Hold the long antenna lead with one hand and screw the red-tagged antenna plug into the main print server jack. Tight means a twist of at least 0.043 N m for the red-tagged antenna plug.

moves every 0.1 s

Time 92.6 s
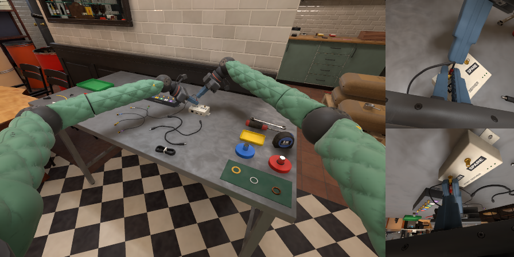C536 R508597457433574499518515403000e596567341 L508607457581558512515499401008e371576363

L501498498501516500500
L501498499501511500500
hold
hold
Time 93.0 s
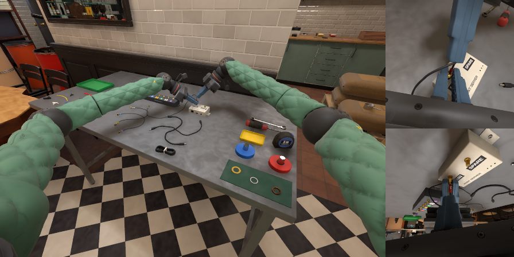C536 R508597457433574499518515403000e596567341 L508606457582557498497500400008e376579365

hold
R501498499500500500520 L501498499500501500517
hold
hold
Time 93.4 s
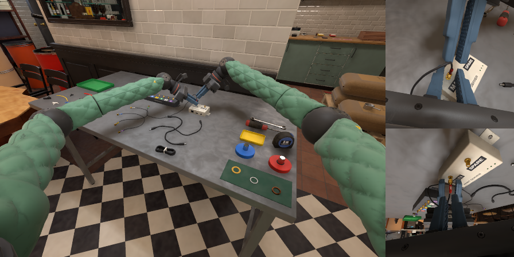C536 R508598457433574499518515403019e596567341 L509607457582557497496500400025e376579366

hold
R503492498501500501515 L497495498500500500510
R507487498 L491491499
R515477500 L483484499
